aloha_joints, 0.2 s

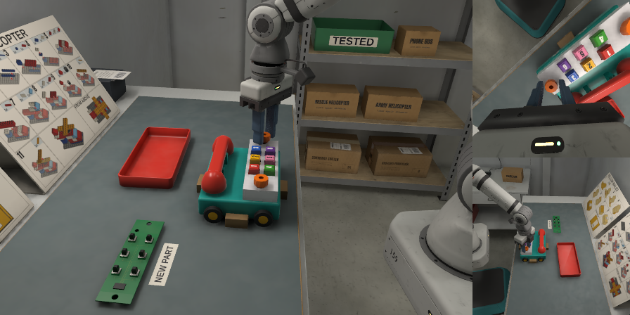R joints 32 8 118 0 54 -166, 412 -217 102, 0 0 -100, 71 70 0, 31. Torso joints 391. Camera 547 510 464, -9 -86 -49, -100 10 2
[0.555, 0.140, 2.060, 0.001, 0.947, -2.903, 0.28, 0.391]

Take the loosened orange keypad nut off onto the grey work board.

[0.555, 0.139, 2.059, 0.001, 0.949, -2.869, 0.36, 0.391]
